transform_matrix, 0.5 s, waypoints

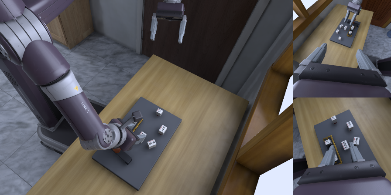R 507 -189 869, 25 57 -78, 91 -41 0, 46. L 480 140 1027, 20 -77 -61, -98 -12 -16, 94. Base. Camera 623 -485 1546, -17 55 -82, 92 38 6
right matrix: 0.323 0.912 0.253 0.507 0.711 -0.410 0.571 -0.189 0.624 -0.004 -0.781 0.869; gripper: 0.046
left matrix: -0.049 -0.980 0.195 0.480 -0.630 -0.121 -0.767 0.140 0.775 -0.161 -0.611 1.027; gripper: 0.094
base: 0.000 0.000 0.000

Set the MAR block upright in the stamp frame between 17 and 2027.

right matrix: 0.522 0.720 0.458 0.570 0.542 -0.694 0.473 -0.184 0.659 0.001 -0.753 0.870
left matrix: -0.050 -0.979 0.195 0.480 -0.629 -0.121 -0.768 0.140 0.776 -0.161 -0.610 1.027
